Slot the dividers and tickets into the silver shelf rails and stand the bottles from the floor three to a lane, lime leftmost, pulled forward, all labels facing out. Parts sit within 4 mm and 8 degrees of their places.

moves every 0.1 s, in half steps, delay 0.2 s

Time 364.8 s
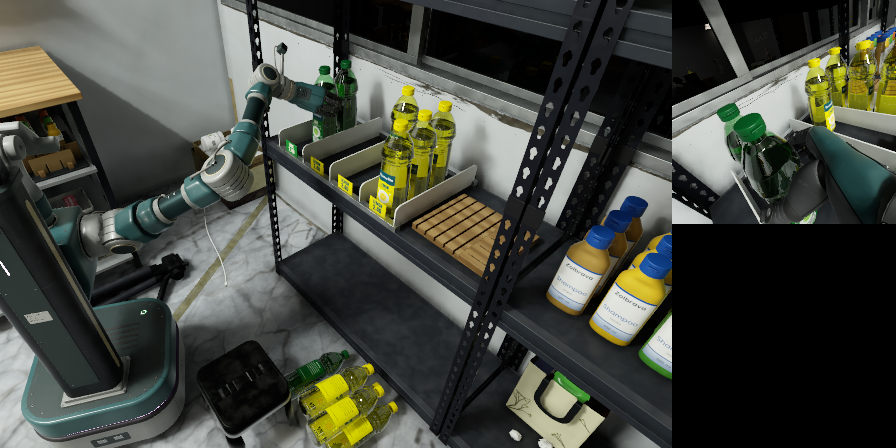C540 R494636560533559574592498461084t515497624i521596626m504596626r487596622l473595607e437641460

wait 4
R498500499
hold
hold
hold
R490480482500498500500t500496500i500505500m500504500r500505500l499507497
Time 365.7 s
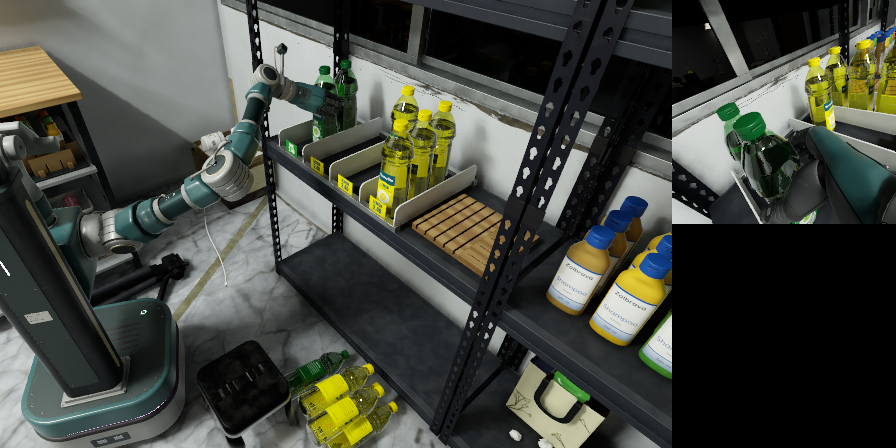C540 R494636560533559574592498461083t515497624i521595626m504596626r488596622l473594607e437641460

R479458465
R464438442500494500500
R453438431499490502500
R439470425495490504500
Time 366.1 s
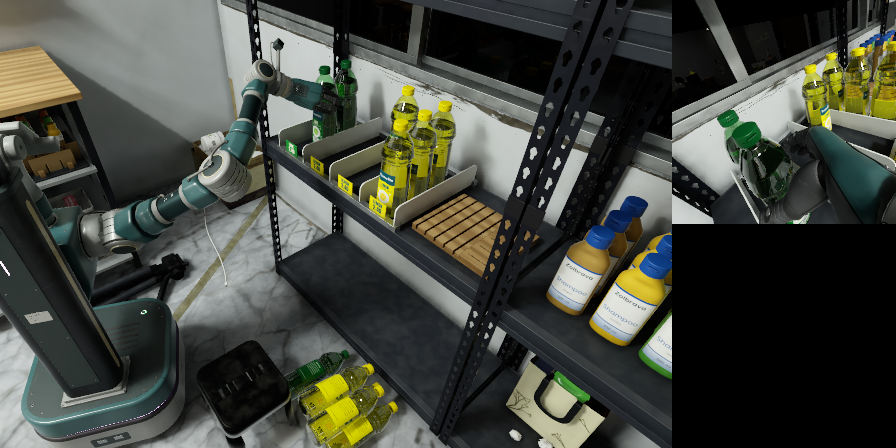C540 R489629554531559574593498463091t515494624i521600626m504599626r488601622l472600605e436638454

R432514430488492505500
R434556443482500508500
R439584453478506510500
R444600460478510510500e502516473
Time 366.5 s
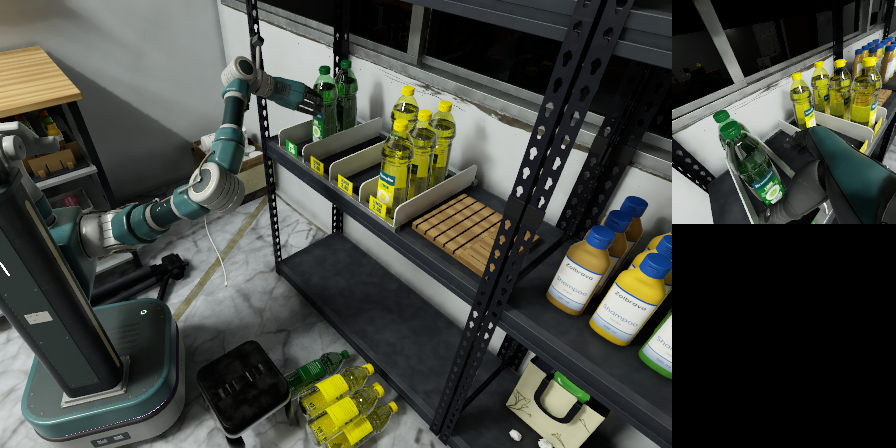C540 R477628540526564572595499467092t515493624i521600626m504599626r488601622l472601604e434639443

R450602464476514509500e503512483
R453604466476514509500
R456606468476514509500
R465606465478514510500
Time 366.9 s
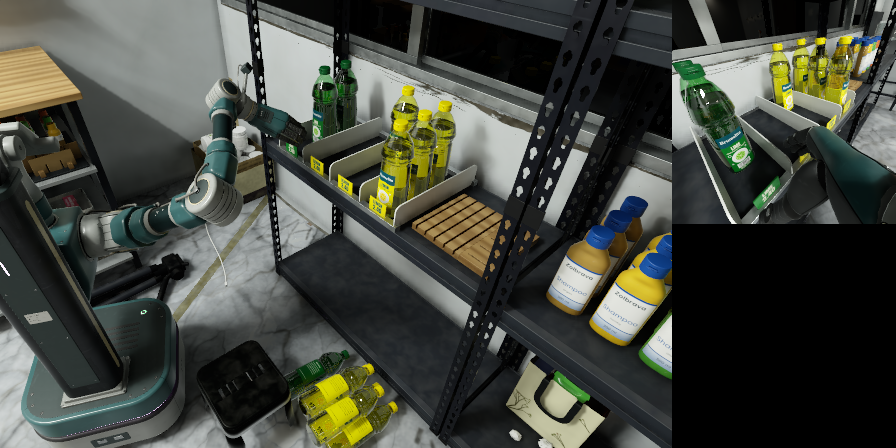C540 R466649531526576559591500459092t515493624i521600626m504599626r488601622l472601604e434641436

R474606462478514510500
R480608458478514510500
R486608457478514510500
R493608457480514511500e507514500
